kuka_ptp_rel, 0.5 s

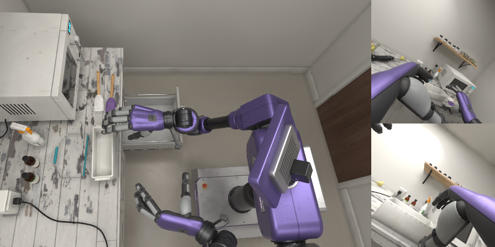R joints 45 12 -10 136 1 -82 17, 834 -294 1039, 75 3 -66, 66 0 75, 139, tips 26 -1 218, 37 164 220, 7 165 220, -22 166 213, -49 168 187. L joints 75 23 -32 141 41 -90 117, 632 -10 1186, 21 -92 -32, -98 -21 -5, 168, tips 26 18 216, 37 -182 218, 7 -183 219, -22 -184 213, -49 -181 180. Torso joints 248. Camera 669 167 2274, -13 -38 -92, -99 8 11

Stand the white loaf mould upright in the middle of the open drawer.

R: PTP_REL {A1 17.82, A2 -5.12, A3 -5.11, A4 -13.30, A5 1.59, A6 -18.64, A7 0.72}
L: PTP_REL {A1 0.07, A2 -0.05, A3 -0.05, A4 0.01, A5 -0.02, A6 -0.07, A7 0.03}
